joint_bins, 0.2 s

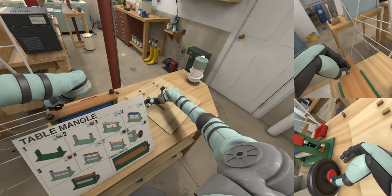R joints 36 45 -17 51 144 -89 44, 536 -300 64, -25 96 -11, 82 15 -56, 47, tips 13 9 104, 18 69 106, 3 69 105. L joints 111 24 -104 74 -141 115 -47, 603 79 206, 46 0 -89, 1 -100 0, 0, tips 12 -36 104, 18 -42 105, 3 -42 105. Torso joints 231. Base. Head -31 37. Camera 141 -47 599, 59 -41 -70, -52 -85 7

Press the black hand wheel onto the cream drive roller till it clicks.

126 129 129 131 127 121 116 149 128 128 128 128 128 128 128 128 128 128 128 128 128 128 128 128 0 128 128 128 128 128 128 128 128 128 128 128 128 128 128 128
